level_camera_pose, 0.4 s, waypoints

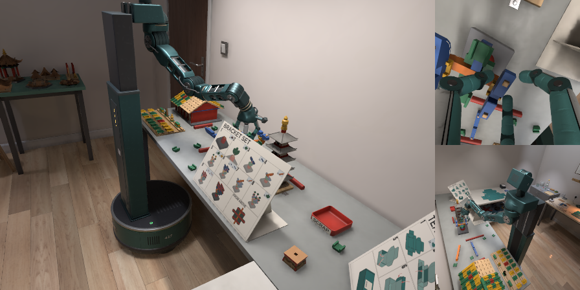R 164 578 1220, 2 100 1, -94 2 -34, 45, tips 0 -32 153, 25 15 153, -26 15 152. Base. Camera 729, 2 45 89, 100 -5 0
R541644555502600501406502466045t500500500i500500500m500500500 B500500500

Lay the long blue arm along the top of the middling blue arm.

R541643555502600501406502466051t500499500i504502500m497502500
